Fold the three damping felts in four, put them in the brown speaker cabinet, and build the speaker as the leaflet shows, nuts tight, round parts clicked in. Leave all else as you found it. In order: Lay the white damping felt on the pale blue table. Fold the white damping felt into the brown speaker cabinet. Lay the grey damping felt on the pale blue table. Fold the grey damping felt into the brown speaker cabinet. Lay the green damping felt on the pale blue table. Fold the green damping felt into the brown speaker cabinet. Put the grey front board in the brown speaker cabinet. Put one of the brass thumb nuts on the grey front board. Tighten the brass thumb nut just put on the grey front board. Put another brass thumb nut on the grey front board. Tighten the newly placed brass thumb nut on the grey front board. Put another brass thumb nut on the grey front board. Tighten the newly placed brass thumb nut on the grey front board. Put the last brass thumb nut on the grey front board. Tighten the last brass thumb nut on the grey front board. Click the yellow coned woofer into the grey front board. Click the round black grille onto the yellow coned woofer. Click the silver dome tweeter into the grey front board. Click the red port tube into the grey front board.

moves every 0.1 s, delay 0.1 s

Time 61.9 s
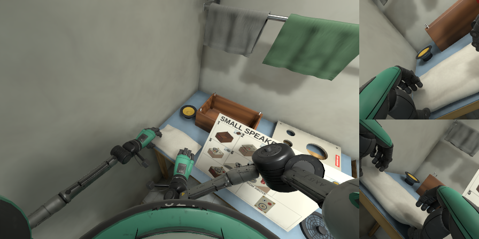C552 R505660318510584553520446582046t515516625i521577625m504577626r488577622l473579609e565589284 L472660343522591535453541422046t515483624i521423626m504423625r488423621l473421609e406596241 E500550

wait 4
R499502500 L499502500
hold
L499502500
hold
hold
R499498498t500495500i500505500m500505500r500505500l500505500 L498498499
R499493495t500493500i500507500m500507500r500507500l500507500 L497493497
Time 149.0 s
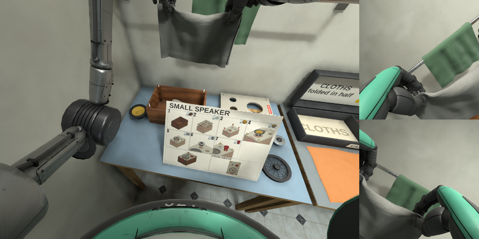C552 R535528358488581557514445582002t515538624i522554625m507555626r490543556l478542551e615508275 L496528373516591539473542414001t516459624i522442626m504444626r488444620l473447610e453566300 E500550

B496499562
B496499570
B496499574
B496499573
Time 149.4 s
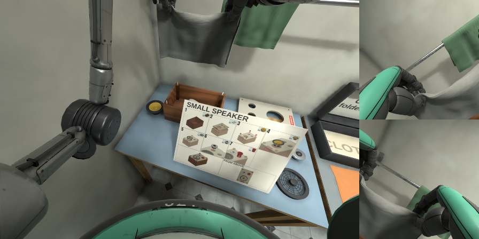C552 R535528358488581557514445582002t516538624i522555625m507555625r490543556l478542551e615508275 L496528373516591539473542414001t516459624i522442626m504443626r488444620l473447610e453566300 E500550

B495499568
B496498560
B499498547
B500499533
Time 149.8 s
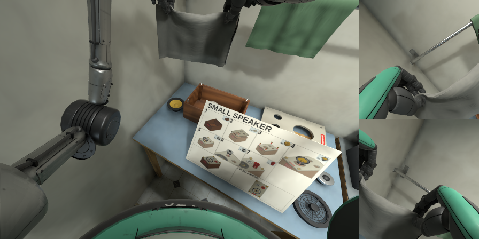C552 R534528359488581557515445582002t516538624i522555625m507555625r490543556l478542551e612507277 L495528373516591539472542414001t515459624i522442626m504443626r488444620l473447610e450567301 E500550

B501500515
Ll500501500
hold
hold
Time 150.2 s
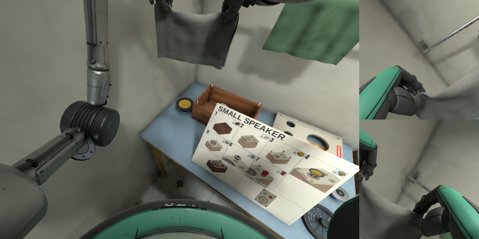C553 R533528357488582557514445582002t516538624i522555625m507555625r490543556l478542551e612507275 L494528372516591539473542414001t515459624i522443626m504443626r488444620l473447610e450568298 E500550

hold
hold
hold
hold
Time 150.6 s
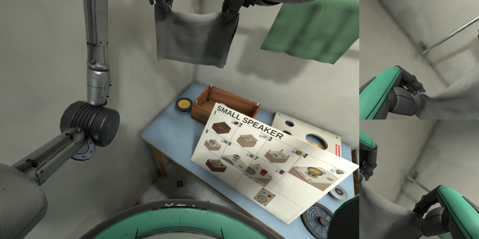C553 R533528357488581557514445582002t516538624i522555625m507555625r490543556l478542551e611507276 L494528372516591539473542414001t515459624i522443626m504443626r488444620l473448610e449568299 E500550

hold
hold
hold
hold
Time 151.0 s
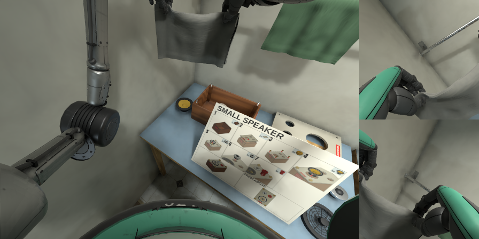C553 R533528357488581557514445582002t516538624i522555625m507555625r490543556l478542551e611507275 L494528372516591539473542414001t515459624i522443626m504443626r488444620l473448610e449568299 E500550

R496507499 L497507500500501500500e495500500
R493515497500501499500 L495515500500502500500e485504498
R489526493499503497500 L492527500500503501500e474510495
R486535491499504496500 L490535499500504501500e468513491
